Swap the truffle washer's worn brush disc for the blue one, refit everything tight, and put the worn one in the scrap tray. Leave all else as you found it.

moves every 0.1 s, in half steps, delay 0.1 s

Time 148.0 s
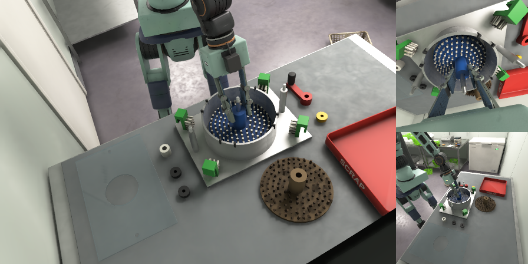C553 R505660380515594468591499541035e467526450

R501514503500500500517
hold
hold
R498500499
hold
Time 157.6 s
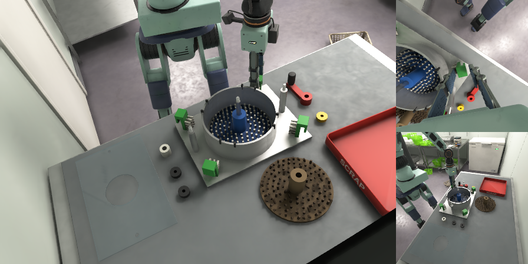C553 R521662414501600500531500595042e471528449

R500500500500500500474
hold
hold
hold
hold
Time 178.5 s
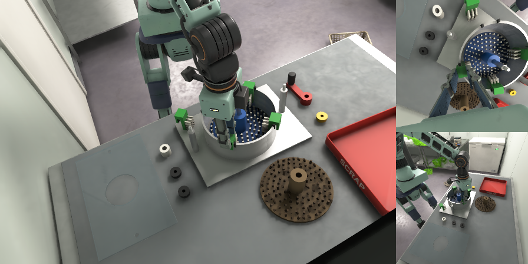C553 R498654357501600500534500594025e459544426

hold
hold
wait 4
R502502501
R504502501
R501502503
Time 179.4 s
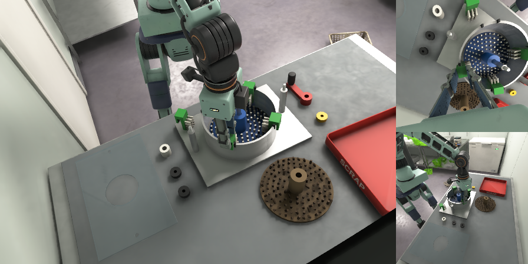C553 R498654358501600500534500594025e459544426

hold
R497502501
R496502500
hold
R497502497
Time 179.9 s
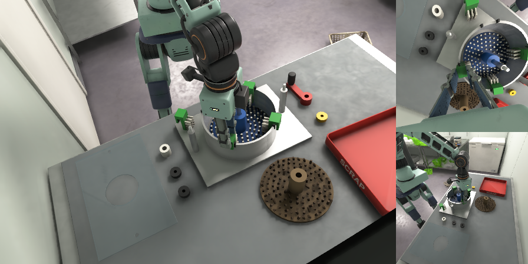C553 R498654358501600500534500594025e458544426

R500500496
R501498496
R503498497
R505500498
R504500500
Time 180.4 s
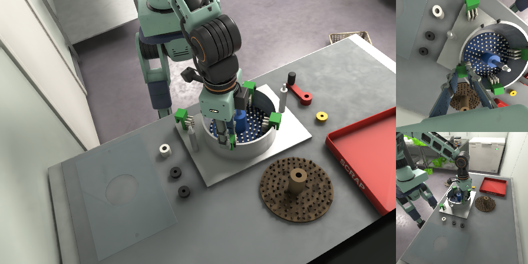C553 R498654357501600500534499594025e459545426

R504500501
R502500501
R500500500
R500502500
R500506500
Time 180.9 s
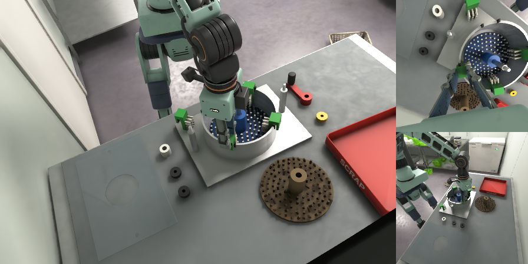C553 R498654357501600500534500594025e459544426

R500508500
R500508500
hold
hold
hold
R500500500500500500517
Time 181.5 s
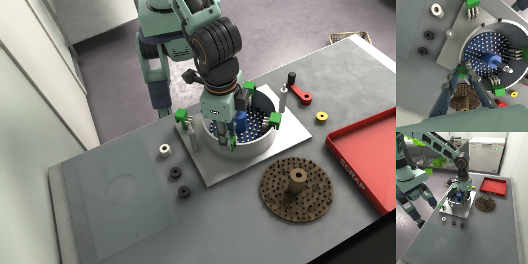C553 R498656357501600500534500594025e459545425

hold
hold
hold
hold
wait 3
R500482500
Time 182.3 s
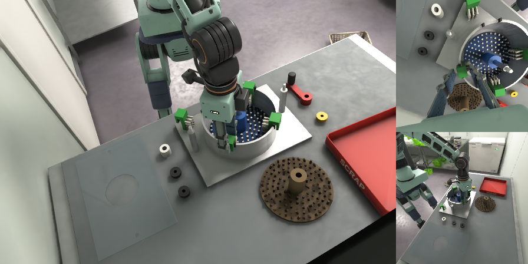C553 R498656357501600500534500594042e459545425

R499462502500502500500
R493446506500510500500
R486444514500522500500
R470456527500542500500
R456472541500562500500
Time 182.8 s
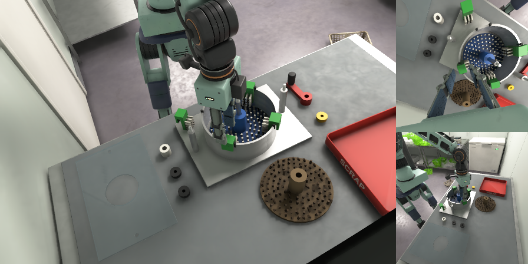C553 R496644360501600499545500589042e458537433

R440484554502582501500
R435492562502594501500
R435502560502592501500
R442512555502584501500
R443528551502580501500
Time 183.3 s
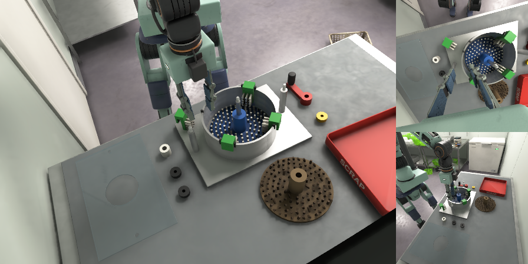C553 R479642374501600499595499531042e456527448

R445538552502578501500
R455542543502564501500
R471540529500544500500
R481534521500530500500
R486524514502520501500
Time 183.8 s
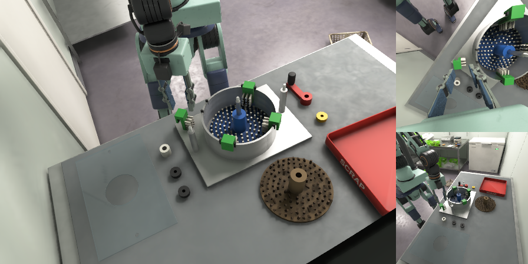C553 R468652385501600500596499473042e455525451

R493516508502510501500
R496510505499506502500
R497504503
hold
hold
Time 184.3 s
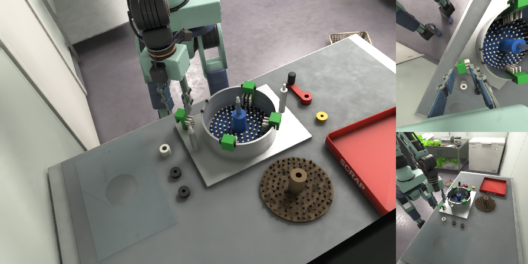C553 R466655387501600499594499465042e456525451

hold
R501514498
R501526498503500499500
R501528498
R501522498
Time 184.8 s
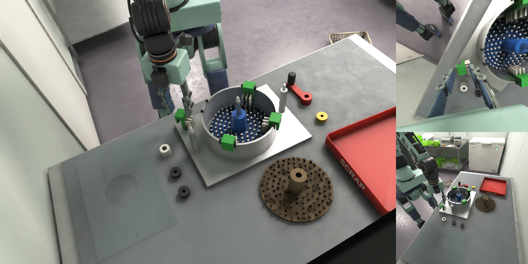C553 R466659387501600501594499465042e456527447

R500516500
R500510500
hold
hold
R500500500500500500474
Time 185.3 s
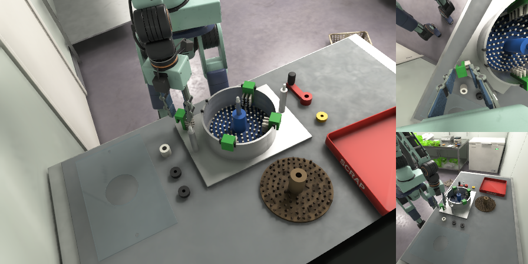C553 R466662387501600501594499465042e456528446

hold
hold
hold
hold
hold
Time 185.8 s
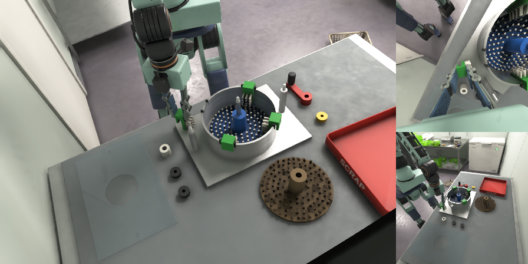C553 R466662387501600501594499465025e456528446

hold
hold
R502482501
R504458500
R511428500
R520410499
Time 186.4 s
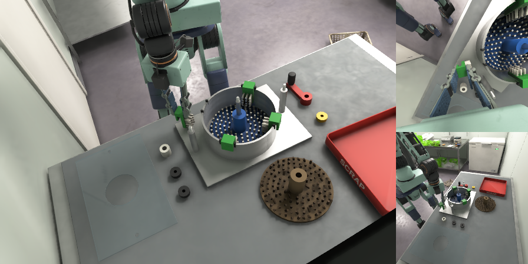C553 R467656387501600501594499465025e456525451

R526404500
R530412499
R540434501
R551462501500500500500
R556500500
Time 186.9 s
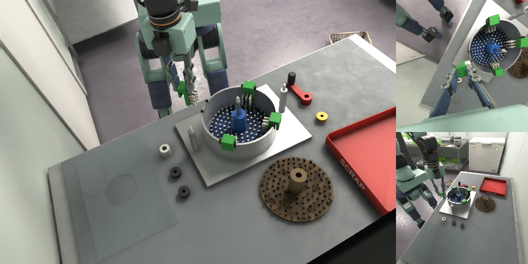C553 R476634387501600500594499465025e458520461

R549528500
R532550500
R514556501
R504548501
R502534501
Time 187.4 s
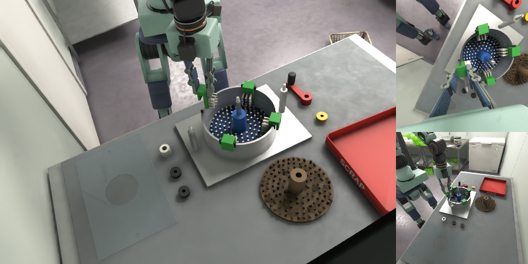C553 R485644387501600501594499465025e461523455

R500522500
R500512500
R500506500
R500502500
hold
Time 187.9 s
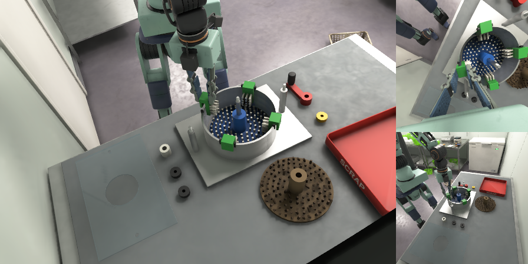C553 R485648387501600500594499465025e462524453

hold
R497500501
R495502502
R492504503
R495506502
R498508499
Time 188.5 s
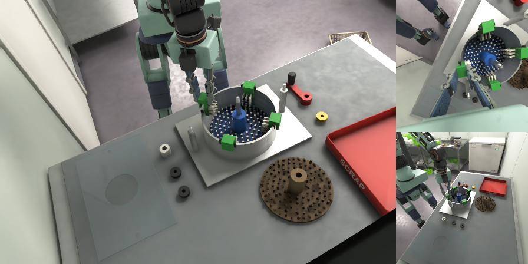C553 R484649388501600500594499465025e461524453

R500510500
R500512500
R500512500
R500510500
R500510500
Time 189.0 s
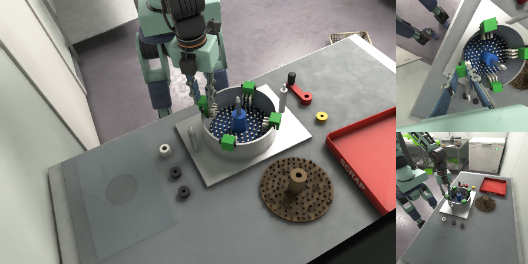C553 R484652387501600500594499465025e462525451

R499510502
R500510500
R500510500
R500510500
R500510500
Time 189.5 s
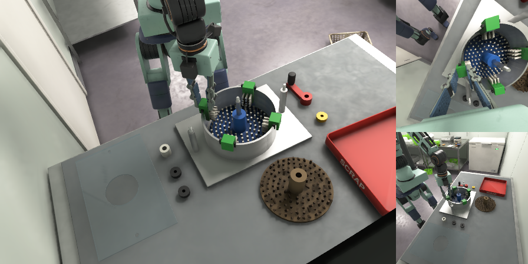C553 R484655387501600500594499465025e462526449

hold
hold
R500500500500500500517
hold
hold
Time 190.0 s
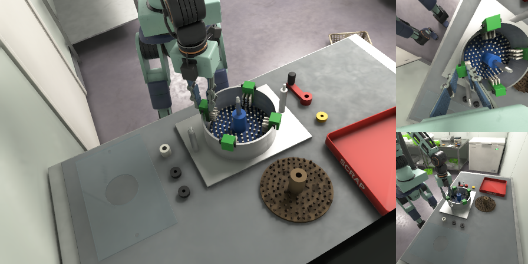C553 R484655387501600500594499465035e462526449

hold
hold
hold
R500480500
R498458499
R490444494500496500500
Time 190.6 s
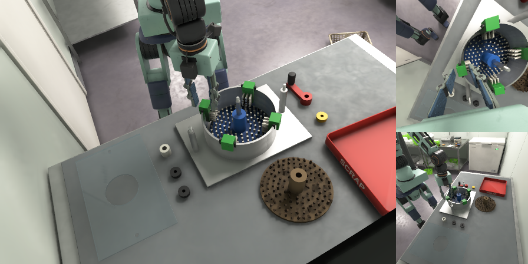C553 R484651387501600500594499465042e462525452

R477444482500492500500
R455458467500484500500
R438478456500476500503e470506484
R428490448500474500500
R428498448500474500500
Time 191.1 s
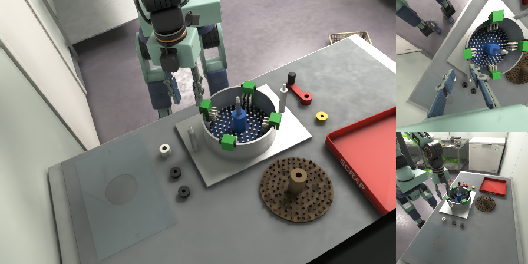C553 R471641378501600500598499481045e455525451

R443514460500478500500
R458534470500484500500
R465560473499486502500
R465580473499488502500
R470582477498488499500
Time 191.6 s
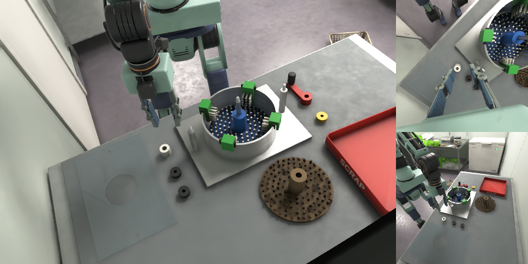C553 R458653369501600501600499498045e450532440

R474570483498490499500
R483546489497494501500
R488532491499496502500
R493518495
R494512498
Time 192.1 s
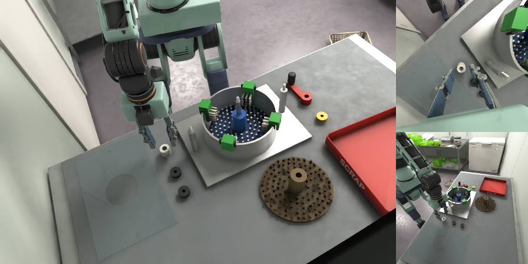C553 R454666366501600501600499504045e447539432

R498506499498500499500
hold
hold
R500516500
R500532500
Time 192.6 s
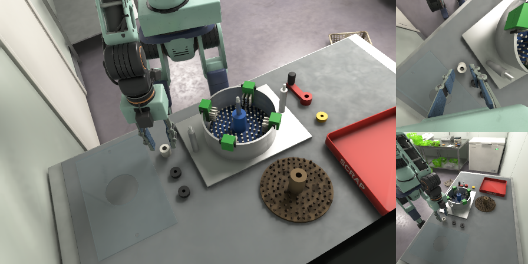C553 R453668366501600500600499504045e447539431

R500536500
R502528501500498500500
R502518501
R500514500
hold
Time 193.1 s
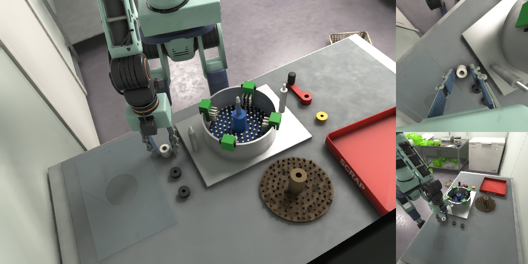C553 R454675366501600500600499505045e447543428

hold
R500498500500500500473
hold
hold
hold
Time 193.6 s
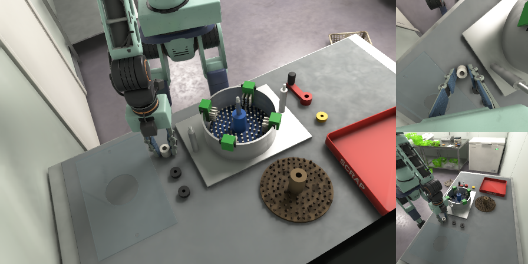C553 R453675366501600500600499505027e447543428

hold
hold
hold
hold
R502480501
R506456500
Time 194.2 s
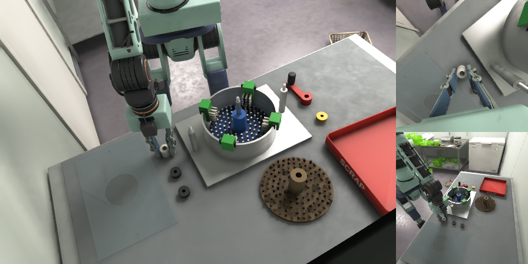C553 R453675366501600500600499505027e447542428

R519426505500496500500
R533408509500494500500
R539396509500492500500
R539396509502492501500
R539412509502492501500
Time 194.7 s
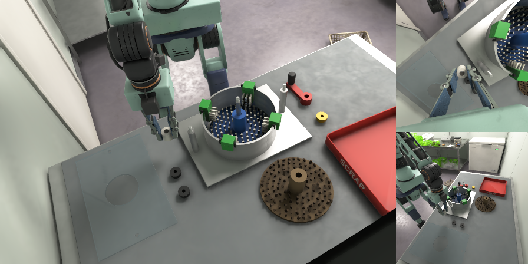C553 R461652368501600499600499509027e451531441

R543434511502490501500
R561454515500486500500
R584462520500482500500
R601462527500480500500
R607460527500478500500
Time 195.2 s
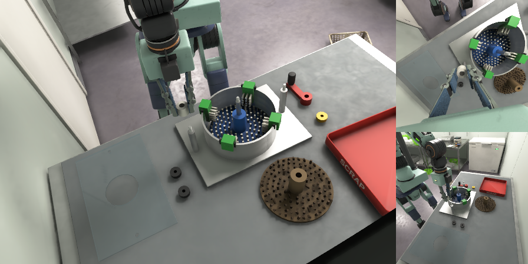C553 R478636372500600500598500522027e457526449

R604464526501478498500
R594474522501480498500
R576498519501484498500
R554522515500488500500
R533532509500492500500e505512483
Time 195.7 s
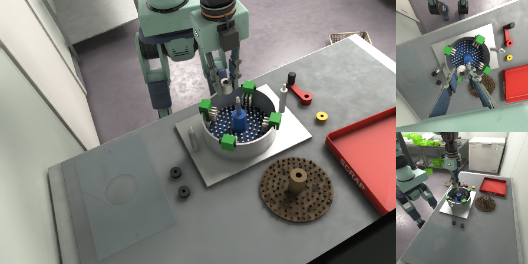C553 R503631379501600500592500539027e464526449

R516530504e500510483
R504522500
R502514501501500498500
hold
hold
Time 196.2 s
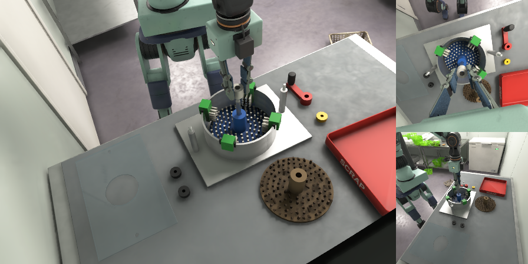C553 R506637380501600500591499541027e464528447

hold
R500502500
R498506499
R498510499
R500510500
R500510500
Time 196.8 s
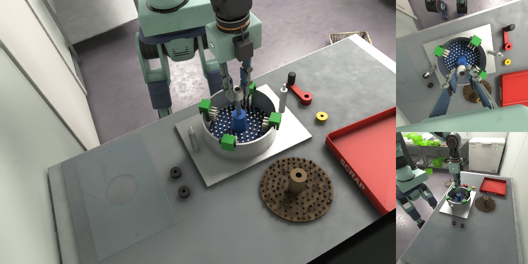C553 R506638379501600500591499541027e464528446

R500510500
R500510500
R500508500
R500508500
R500510500
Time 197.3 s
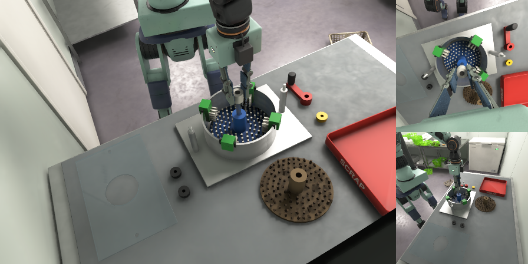C553 R506641379501600500591499541027e464529445

R500510500
R499510502
R499508502
hold
hold
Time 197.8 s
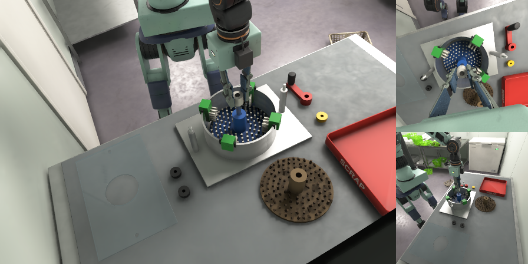C553 R506643380501600500591499541027e465529444

hold
R502520501
R502540501
R500546500
R500538500
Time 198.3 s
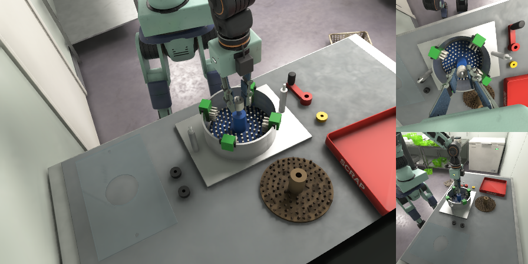C553 R506650380501600500591499541027e466532441

R500528500
R500518500500500500517
R500508500
hold
hold
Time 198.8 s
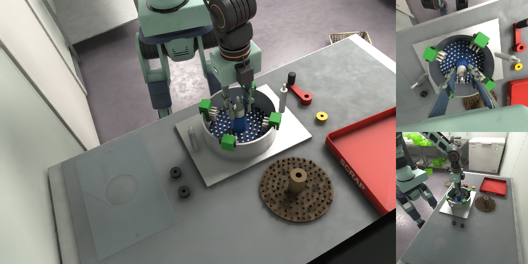C553 R506654380501600500591499541044e466533439

hold
hold
R500480500
R498456499
R494430498
R491418496500500500503
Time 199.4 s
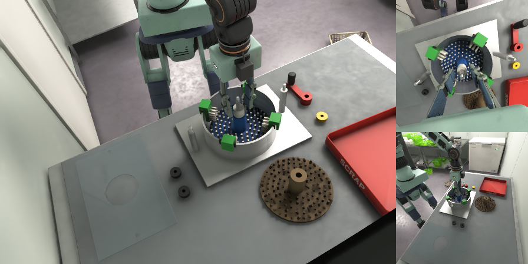C553 R506648380501600500591499541044e465530443

R484428492
R475452486500500500509
R453476473
R429496463502500501510
R408512455
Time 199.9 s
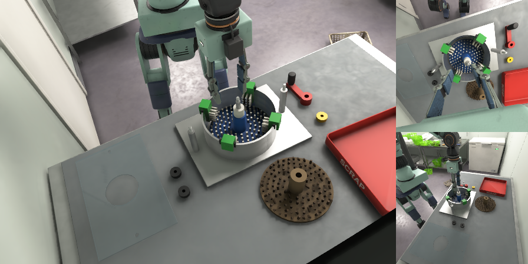C553 R497634375501600500591499541055e460528446

R398522449500500500509
R395526446
R396524446
R407524453499498502500
R422528463
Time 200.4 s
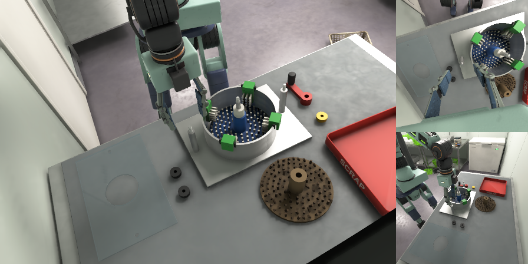C553 R470640361501600500591499541068e451533438

R435548468
R441568470
R439584469
R438588467
R445580472
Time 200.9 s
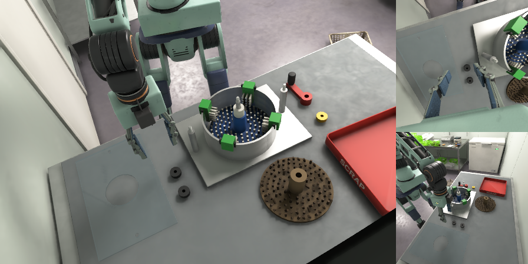C553 R452656352501600500591499542068e443545426

R455564478498500499500
R471544486
R480530490
R490518494
R495512496
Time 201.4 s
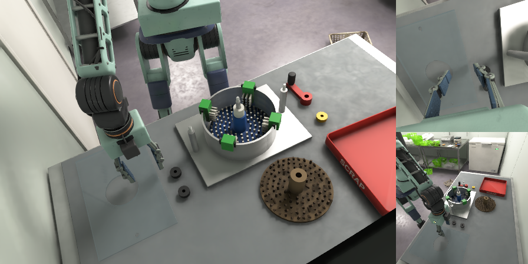C553 R442670347501600500591499542068e439553421

R498506499
hold
hold
R500510500
R500522500
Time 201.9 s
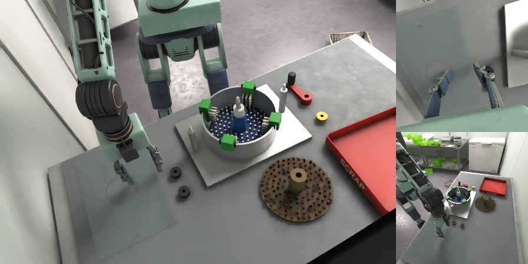C553 R442672347501600500591499542068e439553420

R500522500
R500514500
hold
hold
R500500500500500500476
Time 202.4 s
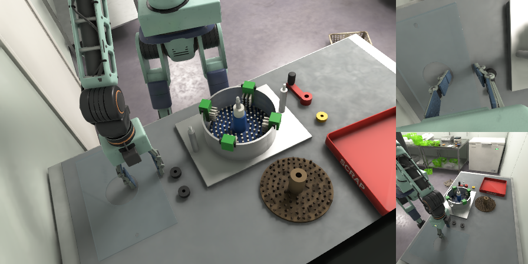C553 R442676347501600500591499542068e439555419

hold
hold
hold
hold
hold
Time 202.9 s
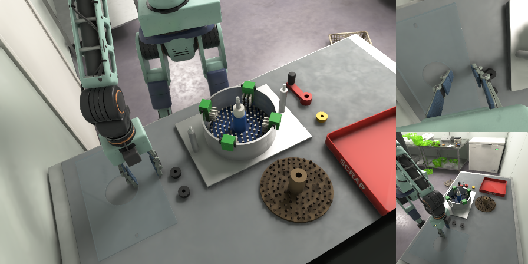C553 R442676347501600500591499542054e439555419

hold
hold
R501480503500498500500e494490509
R506460507500494500500e495478517
R521434517499482502500
R537418532499470502500
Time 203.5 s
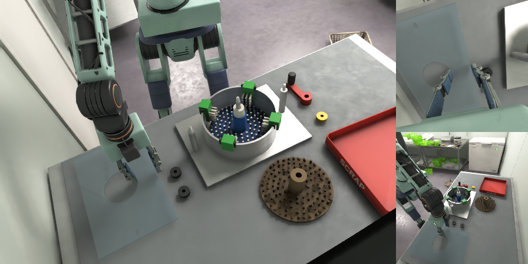C553 R444668349502600500588498548054e438551423

R550408541499462502500
R554408547499458502500
R556410548499456502500
R556414548502456501500
R554430547502458501500
